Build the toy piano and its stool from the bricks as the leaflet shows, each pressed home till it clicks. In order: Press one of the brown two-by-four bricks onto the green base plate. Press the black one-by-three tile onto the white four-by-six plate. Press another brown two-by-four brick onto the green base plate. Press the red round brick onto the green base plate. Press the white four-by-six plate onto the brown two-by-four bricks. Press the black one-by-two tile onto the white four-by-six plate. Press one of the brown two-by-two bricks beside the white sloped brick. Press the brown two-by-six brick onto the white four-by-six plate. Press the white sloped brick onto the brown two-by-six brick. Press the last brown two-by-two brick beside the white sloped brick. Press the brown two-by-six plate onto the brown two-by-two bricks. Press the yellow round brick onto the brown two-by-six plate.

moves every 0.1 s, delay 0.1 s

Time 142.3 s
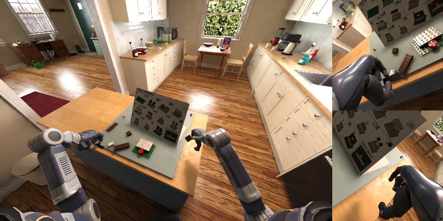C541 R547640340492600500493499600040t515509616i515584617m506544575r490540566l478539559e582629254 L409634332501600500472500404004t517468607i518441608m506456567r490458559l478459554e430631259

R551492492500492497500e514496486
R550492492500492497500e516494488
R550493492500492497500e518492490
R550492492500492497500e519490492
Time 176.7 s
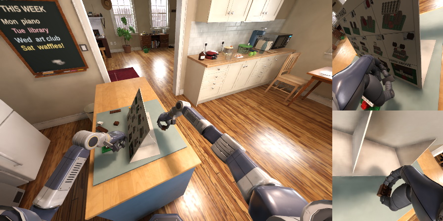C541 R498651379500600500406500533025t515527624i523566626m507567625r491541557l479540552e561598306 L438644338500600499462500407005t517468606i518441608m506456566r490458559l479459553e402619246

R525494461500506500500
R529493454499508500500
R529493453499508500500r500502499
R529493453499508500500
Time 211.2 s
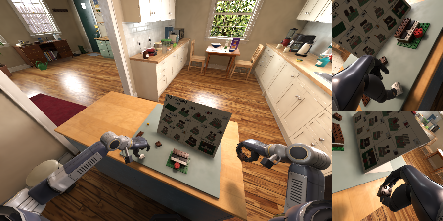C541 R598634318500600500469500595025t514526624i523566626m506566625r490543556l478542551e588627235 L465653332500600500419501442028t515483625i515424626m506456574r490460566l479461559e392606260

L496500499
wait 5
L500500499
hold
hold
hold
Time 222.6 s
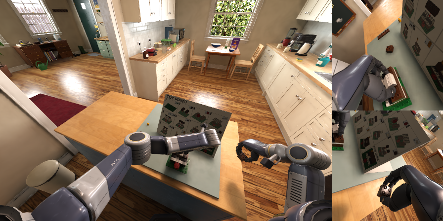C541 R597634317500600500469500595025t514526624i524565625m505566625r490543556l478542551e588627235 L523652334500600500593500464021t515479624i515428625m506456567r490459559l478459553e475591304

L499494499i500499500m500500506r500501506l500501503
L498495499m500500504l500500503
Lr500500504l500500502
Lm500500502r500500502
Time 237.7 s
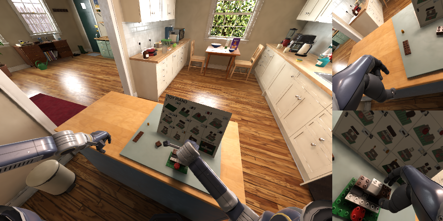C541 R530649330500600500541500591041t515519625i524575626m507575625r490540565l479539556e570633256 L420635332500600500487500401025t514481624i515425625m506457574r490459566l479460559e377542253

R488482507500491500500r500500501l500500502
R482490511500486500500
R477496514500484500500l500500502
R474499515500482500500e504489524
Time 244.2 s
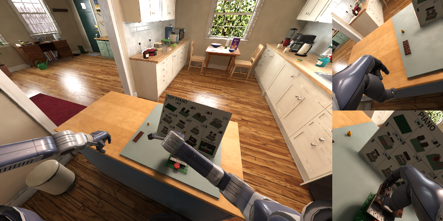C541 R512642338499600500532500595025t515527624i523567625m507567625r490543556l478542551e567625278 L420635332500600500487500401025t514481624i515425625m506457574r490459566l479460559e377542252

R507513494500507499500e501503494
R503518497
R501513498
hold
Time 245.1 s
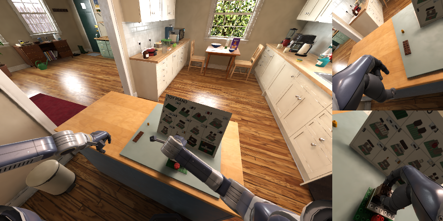C541 R515649336500600500540500592025t515527624i523567625m507567625r490543556l478542551e568628274 L420635332500600500487500401025t514481624i515425625m506457574r490459566l479460559e377542252

R501503499
R501503499
R501502499
R501501499
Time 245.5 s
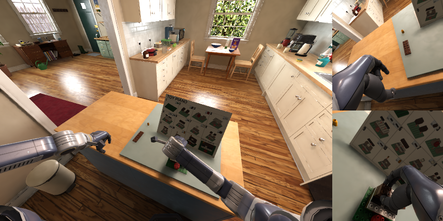C541 R515650336500600500539500592025t515527624i523567625m507567625r490543556l478542551e568628273 L420635332500600500487500401025t514481624i515425625m506457574r490459566l479460559e377542252

hold
hold
R501503499
R501507499
R501508499
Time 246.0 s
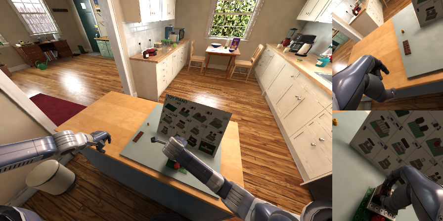C541 R515651336499600500539500592025t515527624i523567625m507567625r490543556l478542551e568628272 L420635332500600500487500401025t514481624i515425625m506457574r490459566l479460559e377542253

R501509499
R501510499
R501512499
hold
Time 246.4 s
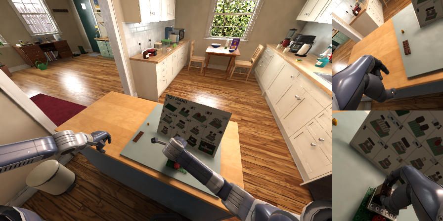C541 R515652337499600501539499592025t515527624i523567625m507567624r490543556l478542551e568629272 L420635333500600500487500401025t514481624i515425625m506457574r490459566l479460559e377542254

hold
R501508499
R501504499
R501502499
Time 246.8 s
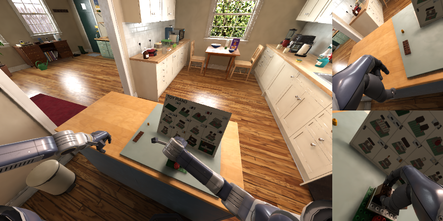C541 R515652337499600501539500592025t515527624i523566625m507567624r490543556l478542551e568629272 L420635333500600500487500401025t514481624i515425625m506457574r490459566l479460559e377542254

R501500499
hold
hold
R501500498
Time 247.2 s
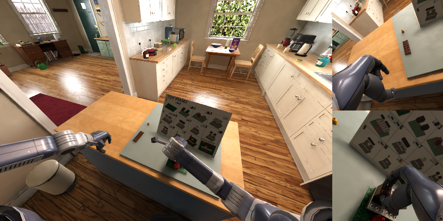C541 R515651336499600500539500592025t515527624i523566625m507567624r490543556l478542551e568629272 L420635332500600500487500401025t514481624i515425625m506457574r490459566l479460559e377542253

Lt500503501i499496501
Lt500513502i499485502
Lt501523500i500478500
Lt501526498i501476498
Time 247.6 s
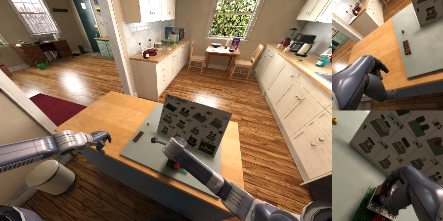C541 R515651336500600500539500592025t515527624i523567625m507567624r490543556l478542551e568629272 L420635332500600500487500401044t514493626i514411627m506457574r490459566l479460559e377542252

Lt501519497i501483496
Li500491498
Lt500504499
hold
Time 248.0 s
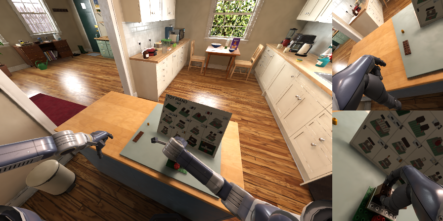C541 R515651336500600500539500592025t515527624i523567625m507567624r490543556l478542551e568629272 L420635332500600500487500401071t515511623i515394624m506457574r490459566l479460559e377542252

hold
Rt503527491i499486496m499488496 L505503504500495499500t500488502i500506502
Rt500505499i500498499m500498499 L509506510501490498500t500484501i500511502
Rt500499500i500501500m500501500 L512508515501486497500t500485499i500512501
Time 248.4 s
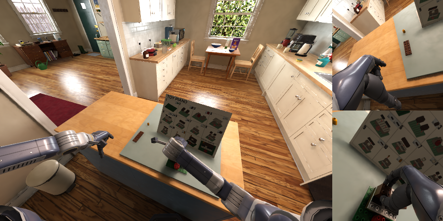C541 R515651336500600500539500592026t515526624i524567625m507568625r490543556l478542551e568629272 L422636334501600500495501400059t515503625i515400626m506457574r490459566l479460559e376548254

R501498499t500498500i499502500m500502500 L514510517501484497500t500490494i500511498
R501487499t500497500i499503500m500503500 L515511518501483497500t500490487i500510491
R505476498t500493500i500506500m500506500r500499501l500499501e503493513 L516511518501482497500t501490485i501513483
R520476495500496500500m500506500r500499502l500499504 L515511517501482497500t500496491i501511485
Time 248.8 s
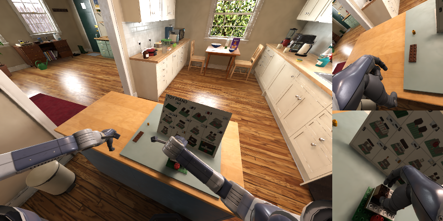C541 R516646335500600500539500592034t515522624i523571625m507572625r490543556l478541551e568627274 L428641343507600502521501402035t516487613i515418617m506457574r490459566l479460559e377564263

R536483492500491500500t500496500i501503500m500502500r500498506l500499503 L515511517501483497500t500495493i500503492e513526528
R546490489500489500500r500499504l501499506 L516511517501483497500t499499499i499498500e515522529
R550493488500488500500t500501500r500497504l501499504 L516510517501484498500t500496499i500501501m500500499
R550494488500487500500r500498503l501499504e492514445 L515511517502484498500t500501501i500501500m501500500
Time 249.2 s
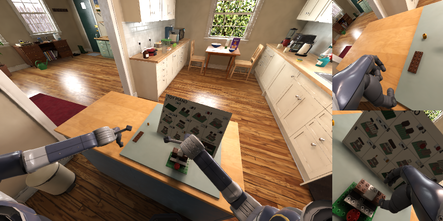C541 R534641331499600500524500597041t515518624i524574625m507574625r490540561l479540557e574631258 L435646351510599505545500411030t516484608i515421610m506457574r490459566l479460559e383575275

R551494489500487500500r500499503l500500502e477512450 L514511517503483498500t500496499i501506498m500500499r500500499l500500499
R552494488500488499500e475508463 L514511517503482498500t500492499i501509497m500500497r500500497l500500497
R552494488500488499500m499501500r500500502l500500501e484504477 L514512518503482497500t501488497i502511496l501500497
R553495488500487499500r500501502e497501489 L515512518503483497500t501502499i500497500m500500502r500500501l500500501
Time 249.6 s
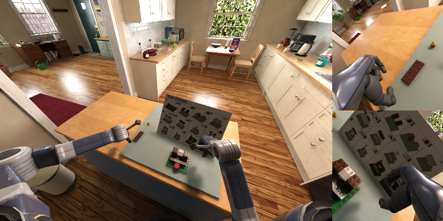C541 R556638327499600500505500600040t515519624i524574625m507574625r490539565l478539559e565635241 L441652359512599512568501427018t516476607i517431607m506456571r490459563l478460557e393584285

R553495488500487499500e512498495 L516511517503483498500i499493501m500500503l500500502
R553495488500487500500e525495497 L516511517503483498500
R552494487500487500500e532492497 L515510516503484498500r500500501
R551494487500487500500 L512508513502487499500l501501501
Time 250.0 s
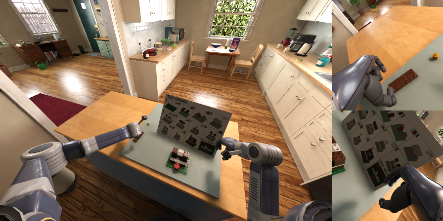C541 R579636322500600500485500599041t515519624i524574625m506575625r490540566l478539560e573633239 L447657367512597519584500446027t517482606i516424608m506456574r490459566l478460559e405591294

R549494488500488500500 L508506509502490499500
R540495490500490500500 L504503504501494499500
R529496492500492500500
R515497496
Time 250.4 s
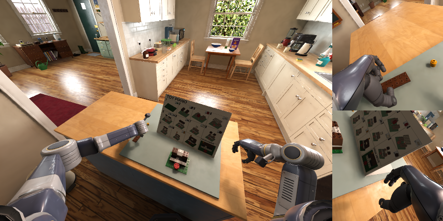C541 R597634318499600500469500595041t515519624i524574625m506575625r490540566l478539560e585629237 L450659370511597521589500455027t517482606i516424608m506456574r490460566l479461560e410593297

R504498498
hold
R499500499
hold
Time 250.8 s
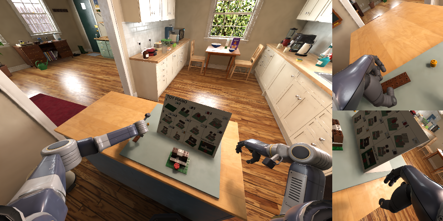C541 R599634317499600500469500595041t515519624i524574625m506575625r490540566l478539560e586628238 L450659370511597521589500455027t517482606i516424608m506456574r490460566l479461560e410593297

hold
R499500499 L499499499
R498500499 L498500499
R498500499
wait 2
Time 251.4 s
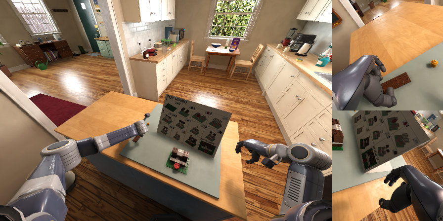C541 R598634317499600500469500595041t515519624i524574625m506575625r490540566l478539560e586629238 L449659370511597521589500455027t517482606i516424608m506456574r490460566l479461560e410593297

L501508501
L501517503
L501519502500501500500
L500517500
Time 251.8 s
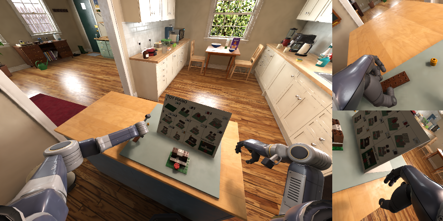C541 R598634317499600500469500595041t515519624i524574625m506575625r490540566l478539560e586629238 L450664371511597521589500455027t517482606i516424608m506456574r490460566l479461560e412596297

R499499499 L500515499e506504501
L500514499e505503501
L500508499
hold
